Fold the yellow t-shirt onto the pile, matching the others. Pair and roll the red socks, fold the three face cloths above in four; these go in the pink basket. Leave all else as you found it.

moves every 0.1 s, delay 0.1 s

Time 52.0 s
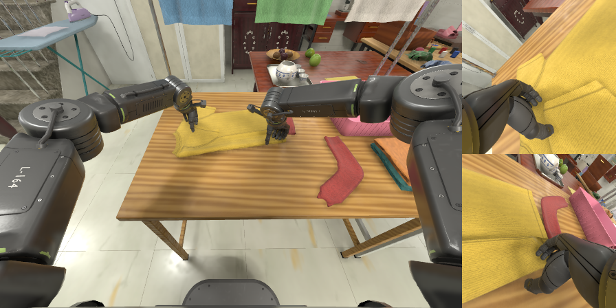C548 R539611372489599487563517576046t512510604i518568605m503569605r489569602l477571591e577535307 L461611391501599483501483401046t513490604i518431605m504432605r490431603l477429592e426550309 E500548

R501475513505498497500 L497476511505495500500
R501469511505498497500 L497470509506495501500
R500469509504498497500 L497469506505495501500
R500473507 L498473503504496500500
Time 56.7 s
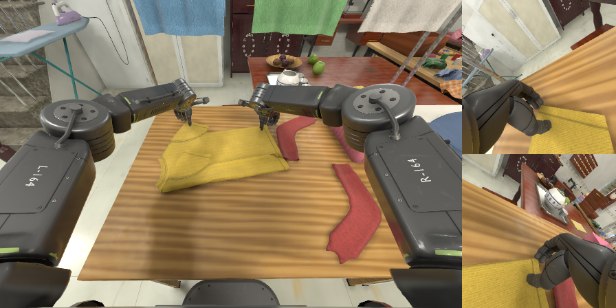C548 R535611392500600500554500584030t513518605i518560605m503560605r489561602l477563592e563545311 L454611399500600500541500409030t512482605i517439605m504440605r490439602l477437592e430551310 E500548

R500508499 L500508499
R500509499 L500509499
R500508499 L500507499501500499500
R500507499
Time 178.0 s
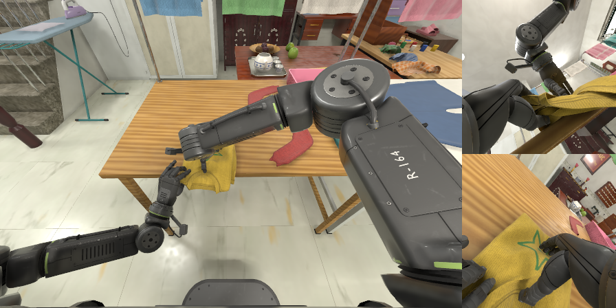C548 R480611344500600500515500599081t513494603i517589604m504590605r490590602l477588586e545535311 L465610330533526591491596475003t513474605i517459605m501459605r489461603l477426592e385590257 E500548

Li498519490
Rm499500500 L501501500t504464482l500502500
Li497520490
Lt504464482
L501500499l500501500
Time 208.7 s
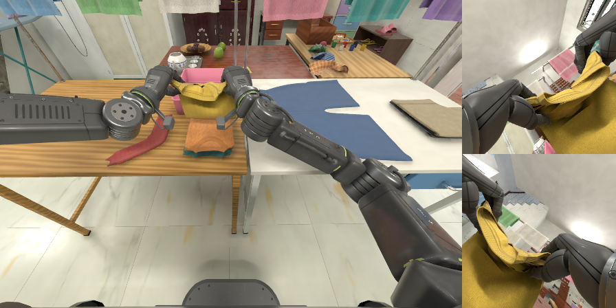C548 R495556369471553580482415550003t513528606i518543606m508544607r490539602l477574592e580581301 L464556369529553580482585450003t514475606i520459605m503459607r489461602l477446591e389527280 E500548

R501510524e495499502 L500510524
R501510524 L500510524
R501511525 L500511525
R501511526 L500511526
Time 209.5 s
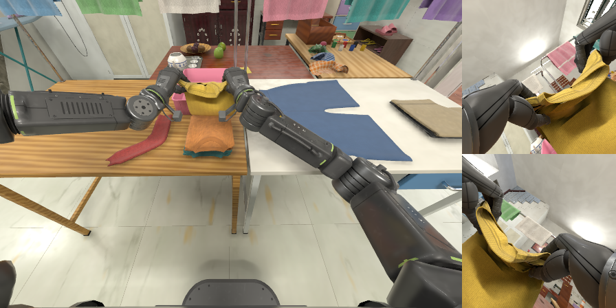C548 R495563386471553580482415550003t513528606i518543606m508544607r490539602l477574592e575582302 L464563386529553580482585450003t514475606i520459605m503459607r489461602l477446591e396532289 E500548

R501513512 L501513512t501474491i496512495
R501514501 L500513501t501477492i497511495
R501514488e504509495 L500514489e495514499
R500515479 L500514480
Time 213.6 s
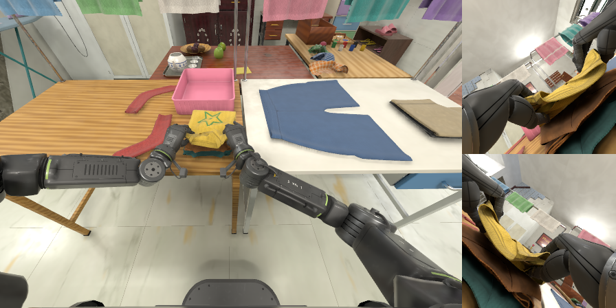C548 R495600365472557577480418554004t513528605i519545606m506546607r489541603l477572593e580604285 L464600365528557577481582446003t514472605i519456606m504456606r489458603l476444592e390556287 E500548

R501492502t500486499i499517499m499513499r499517500 L501491502t498514499i498481499m500484499r499484499l501493500
R501491502t500484500i498517498m499513499l501496498 L501491502t499515500i498484498m500488498r501494498
R501492502t500494500i499506499m499506500r501504499l500501499 L502491502t499506500i499494499m500495499r501497499
R501492502t500499500m500502500l500501499 L502492502t500501500i500499500
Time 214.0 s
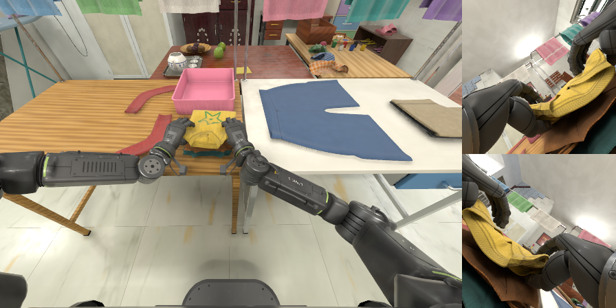C548 R495597366472558577480418554036t513515604i517564605m503562605r488561603l477564592e580603286 L464597365528557577481582446035t513485604i517436605m503438605r489439602l477436592e390555286 E500548

hold
Ri500499500
R500498499 Li500501500
hold
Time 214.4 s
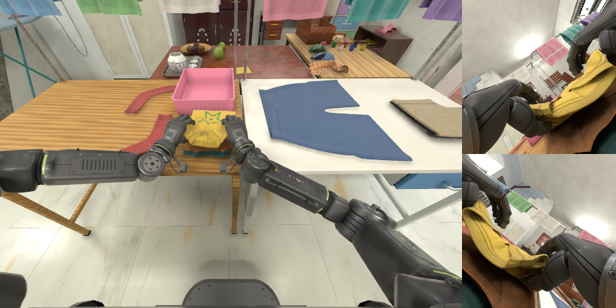C548 R496596366472558577480418554035t513515604i517563605m504563605r489563602l477565591e580602287 L464596366528557577481582446035t512485604i518437605m503437605r489437602l477436592e390554287 E500548

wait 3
R502499496 L499499495
R504499492 L497499491
R506499486500499501500 L495499485
R508499480e513500492 L494499480
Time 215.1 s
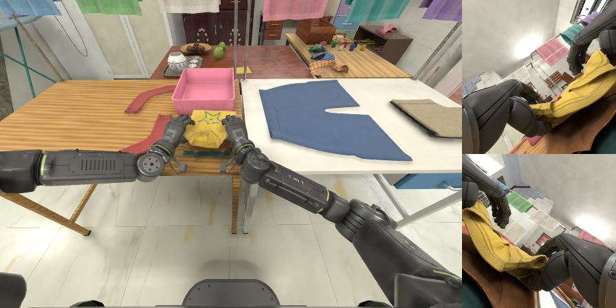C548 R496596366472558577480418554035t513515604i517563605m504563605r489563602l477565591e580603286 L464596365528557577481582446035t512485604i518437605m503437605r489437602l477436592e389554286 E500548

R509499477 L493499477
R510499476 L492498476
R510499476 L492498476
R509499476 L492498476
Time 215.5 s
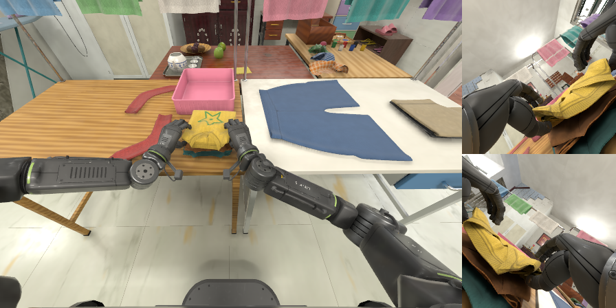C548 R498596360471557577480418554035t513515604i517563605m504563605r489563602l477565591e584603283 L462596359528557577481582446035t512485604i518437605m503437605r489437602l477436592e386555282 E500548

R509498476 L492498476499500500500
R509498476 L492498476e487504479
R510498476 L492497476e487504478
R509497476 L492497475
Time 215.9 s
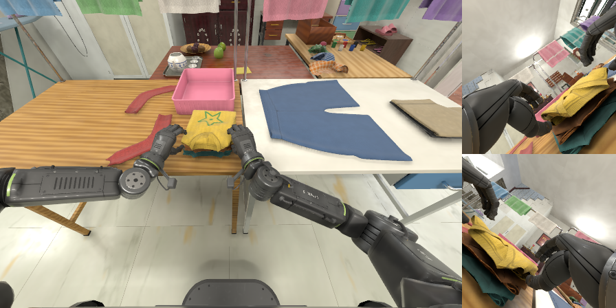C548 R501595353471557577480418554035t513516604i517563605m504563605r489563602l477565591e588604279 L459595352528558577481582446035t512485604i518437605m503437605r489437602l477436592e382555276 E500548

R509497475 L491496475
R509496476 L492496476
R508496479e511498492 L493497479
R507497484 L495497483
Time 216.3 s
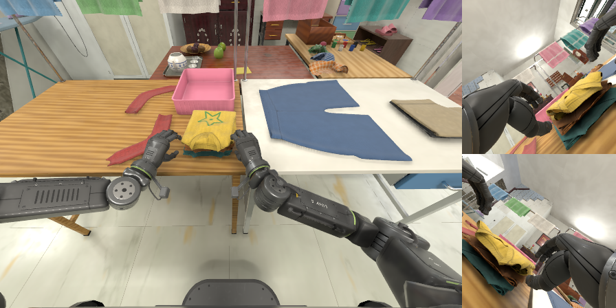C548 R504595345471557577480418554035t513516604i517563605m504563605r489563602l477565591e592605276 L456594345528558577481582445035t512485604i518437605m503437605r489437602l477436592e378556269 E500548

R504498489
hold
hold
hold
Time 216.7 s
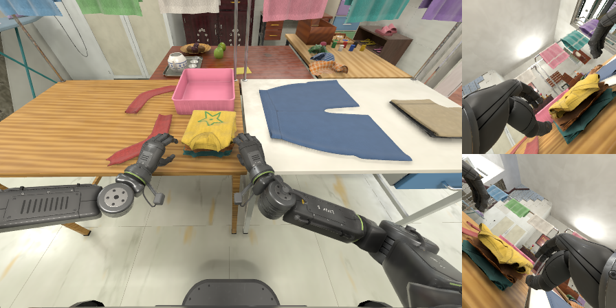C548 R505594341471557577480418554035t513516604i517563605m504563605r489563602l477565591e594604274 L455594341528558577481582445035t512485604i518437605m503437605r489437602l477436592e376556265 E500548

hold
R500497499 L500497499
R500490499e500491501 L500490499e500491500
R501481499e500482501 L500481499e500482500
R501471499e500474502 L501472499e500474500
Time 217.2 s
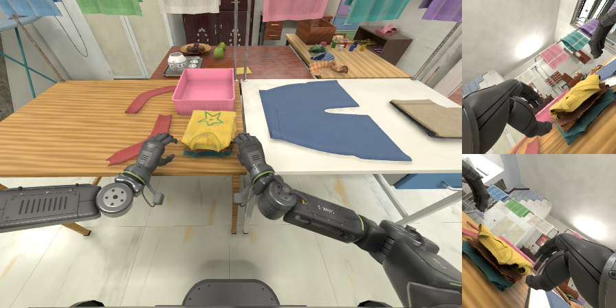C548 R505594341471558577480418554035t513516604i517563605m504563605r489563602l477565591e594604274 L455593341528558577481582445035t512485604i518437605m503437605r489437602l477436592e376557264 E500548

R501468499e500471502 L501468499e500471499
R501467499e499471502 L501467499e500471499
R500471499e499472501 L500470499e500472500
R500478499e500474498 L500477499e501474502
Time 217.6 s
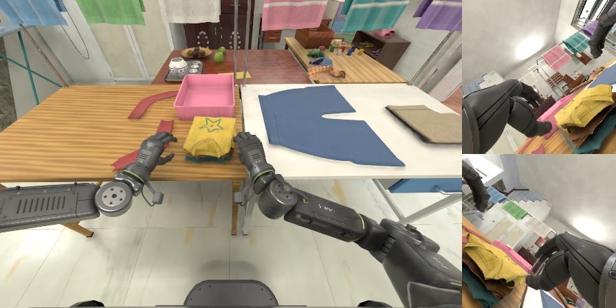C548 R505592341471557577480418554035t513516604i517563605m504563605r489563602l477565591e594605275 L455592341528558577481582445035t512485604i518437605m503437605r489437602l477436592e376557264 E500548

hold
hold
hold
hold
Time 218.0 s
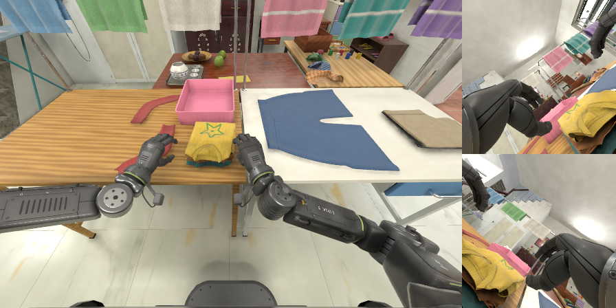C548 R505594341471557577480418554035t513516604i517563605m504563605r489563602l477565591e594604274 L455594341528558577481582445035t512485604i518437605m503437605r489437602l477436592e376556264 E500548

L501499499
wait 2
R508494499498499499500 L495493500500503501500
R516488499495498498500 L489487501501506501500
R527480499491497496500 L480478503501511500500
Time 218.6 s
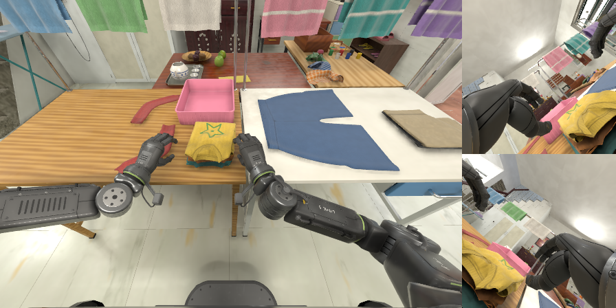C548 R506593341471558576480419555035t513516604i517563605m504563605r489563602l477565591e594604274 L454593341529558576480581446035t512485604i518437605m503437605r489437602l477436592e376556264 E500548

R536476499488496494500 L473471503501514500500
R541473499486495493500 L469469504501516500500
R543473499484495493500 L468469505500517500500
R542473500484494492500 L470473506500516501500
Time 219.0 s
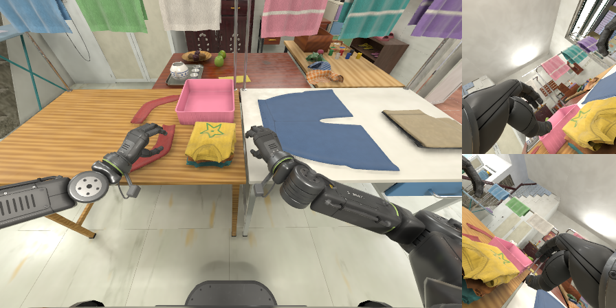C548 R516587341472569567473427563035t513516604i517563605m504563605r489563602l477565591e605593275 L447585342540557572472582451035t512485604i518437605m503437605r489437602l477436592e372554252 E500548

R542475500483494492500 L471477507499514501500
R541477501483494491500 L473479507498512502500
R541478502483493491500 L474481507497511502500
R539480503483493491500 L477481508497511502500
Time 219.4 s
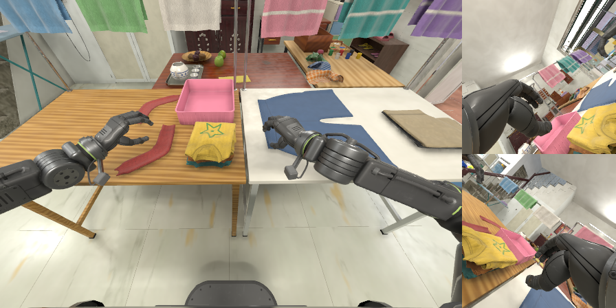C548 R529580341475582552462443573035t513516604i517563605m504563605r489563602l477565591e616575272 L439577344550557565464582456035t512485604i518437605m503437605r489437602l477436592e371553245 E500548

R539481504483493491500 L478483508497511502500
R537482505483493491500 L481485508497512502500
R536484505483493491500 L483488507498512502500
R530487504485493493500 L486491506498510502500
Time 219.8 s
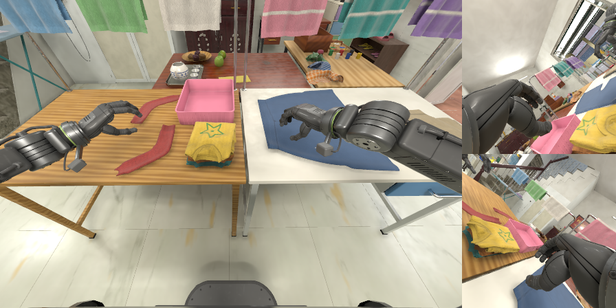C548 R541575343481592535452461578035t513516604i517563605m504563605r489563602l477565591e622562268 L432572347557560557457580458035t512485604i518437605m503437605r489437602l477436592e371552245 E500548

R524490503488494494500e502486500 L490494504498508502500
R515493501 L494496502
hold
hold
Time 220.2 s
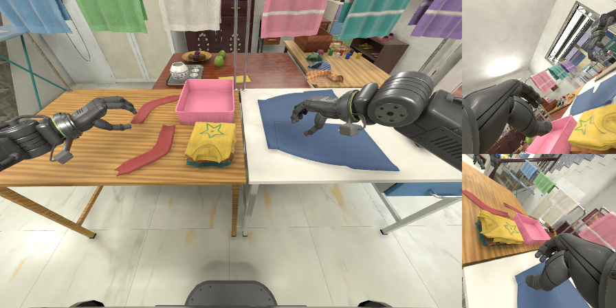C548 R549573343485596522445473579035t513516604i517563605m504563605r489563602l477565591e622558268 L429570348560562551452579461035t512485604i518437605m503437605r489437602l477436592e371551247 E500548

L500499499
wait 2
B502501500
B507507500
B515515500
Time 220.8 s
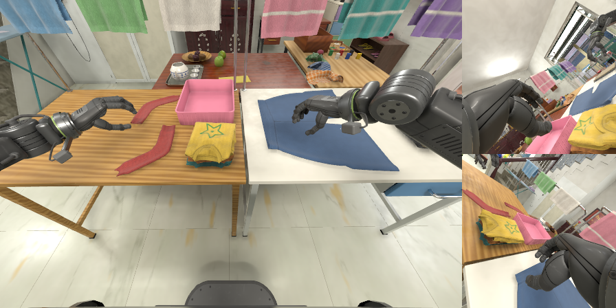C548 R549573343486597521445474579035t513516604i517563605m504563605r489563602l477565591e622557268 L429570348560562551452579461035t512485604i518437605m503437605r489437602l477436592e371551248 E500548

B523523500
B530531500
B536537501
B541543501
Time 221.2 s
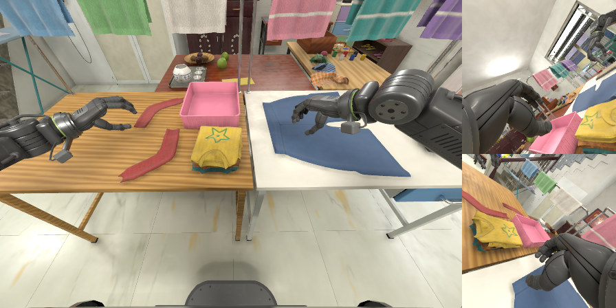C548 R549573344485597522445474579035t513516604i517563605m504563605r489563602l477565591e621558269 L428570348560562551452578461035t512485604i518437605m503437605r489437602l477436592e371551249 E500548

B545546500
B548549500
B549550500
B549550501
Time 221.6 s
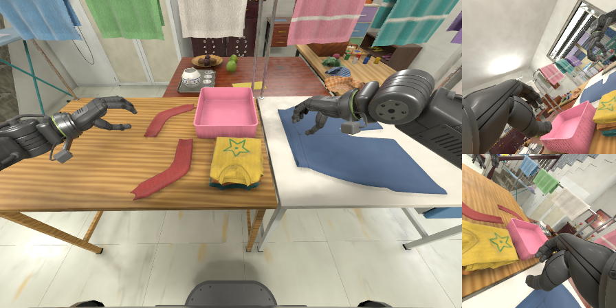C548 R549573344486597521445474579035t513516604i517563605m504563605r489563602l477565591e622558268 L429570348560562551452579461035t512485604i518437605m503437605r489437602l477436592e371551248 E500548

B547548500
B544545500
B539540500
B534535501
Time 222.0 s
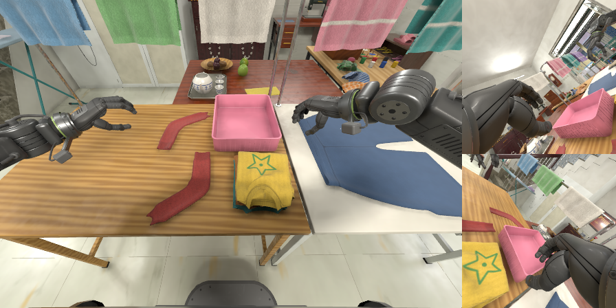C548 R549573343486597521445474579035t513516604i517563605m504563605r489563602l477565591e623557267 L429571348560562551452579461035t512485604i518437605m503437605r489437602l477436592e372551247 E500548

B528528501
B521521500
B513513500
hold
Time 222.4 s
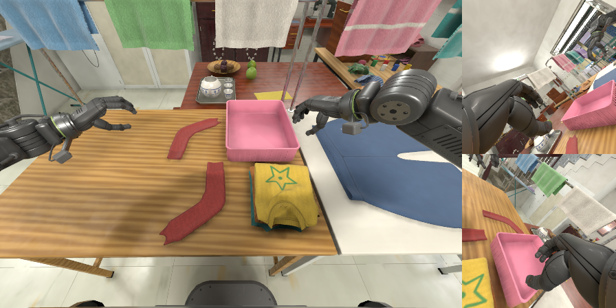C548 R549573343486597521445474579035t513516604i517563605m504563605r489563602l477565591e623557267 L429571348560562551452579461035t512485604i518437605m503437605r489437602l477436592e372551247 E500548

hold
hold
hold
hold
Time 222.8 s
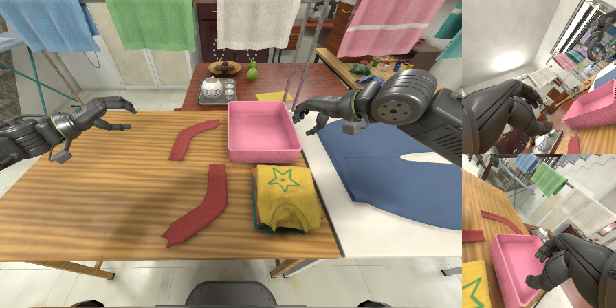C548 R549572343486597522445474579035t513516604i517563605m504563605r489563602l477565591e622557268 L429570348560562551452579461035t512485604i518437605m503437605r489437602l477436592e371551248 E500548

hold
hold
hold
hold
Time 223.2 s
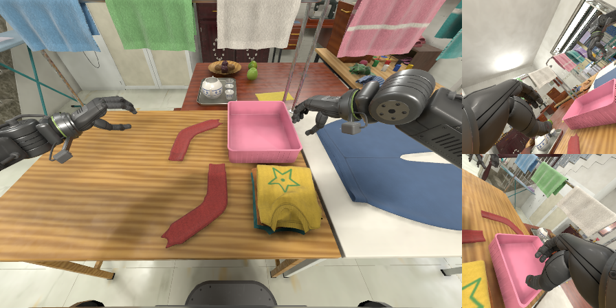C548 R549573343486597521445474579035t513516604i517563605m504563605r489563602l477565591e622557268 L429571348560562551452579461035t512485604i518437605m503437605r489437602l477436592e371551248 E500548

hold
Lt500501500i500499500m500499500r500498500l500498500
L502502502498498501500t500504500i500496500m500496500r500495500l500495500
L504506504496495502500
L507511508493490504500
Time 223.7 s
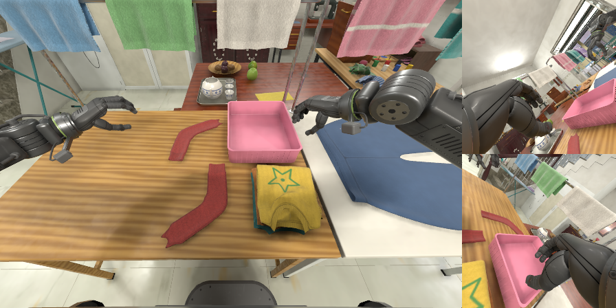C548 R549573343486597521445474579035t513516604i517563605m504563605r489563602l477565591e622557268 L429571348559562551452578460039t512486604i518435605m503435605r489434602l477432592e371551248 E500548

L508515512491487506500
L510517514490485507500
L510518515489484507500
L511518516489483507500
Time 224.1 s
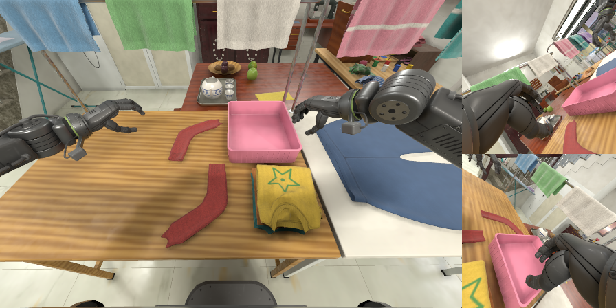C548 R549573343486597521445474579035t513516604i517563605m504563605r489563602l477565591e622557268 L431576352549571551454571446042t512488604i518433605m503433605r489433602l477431592e372550250 E500548

L511517516489483506500
L511516516490483506500
L509516515490483507500e514462530
L508517515489483508500e516466531
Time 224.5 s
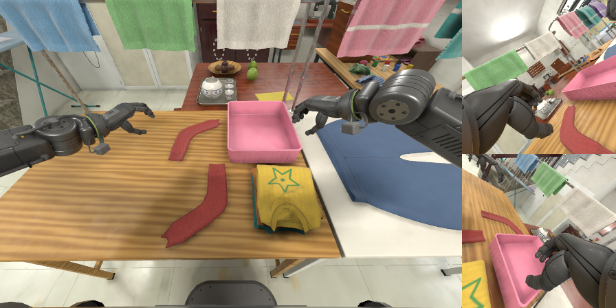C548 R549573343486597521445474579035t513516604i517563605m504563605r489563602l477565591e622557268 L434582357535579549461561431042t512488604i518433605m503433605r489433602l477431592e374544256 E500548

L507518514488483508500e518472532
L508519514487483508500e520476534
L509519513488483508500e522480535
L509518513488483507500e523484535
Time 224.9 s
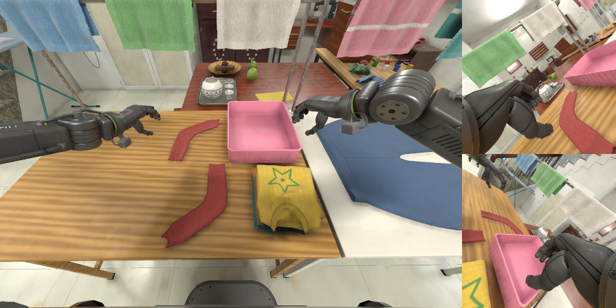C548 R549573343486597521445474579035t513516604i517563605m504563605r489563602l477565591e622557268 L436588362520587544470548418042t512488604i518433605m503433605r489433602l477431592e379534266 E500548

L510518513489483506500e524489535
L509517513489482504500e522497533
L509517513490481502500e521504532
L508516512491480500500e519507529
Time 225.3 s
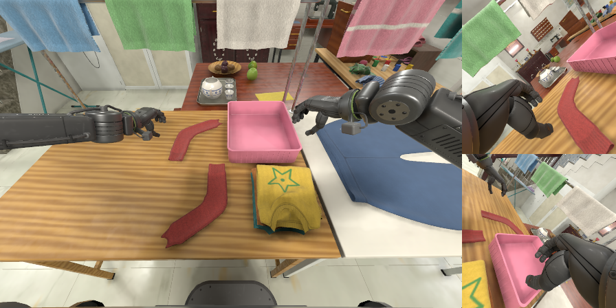C548 R549573343486597521445474579035t513516604i517563605m504563605r489563602l477565591e622557268 L438594367507593536484536408042t512488604i518433605m503433605r489433602l477431592e385530276 E500548

L508515512491480499500e519510528
L508514512492480499500e519512527
L508514512492481499500e521512527
L508514512492481498500e521515526
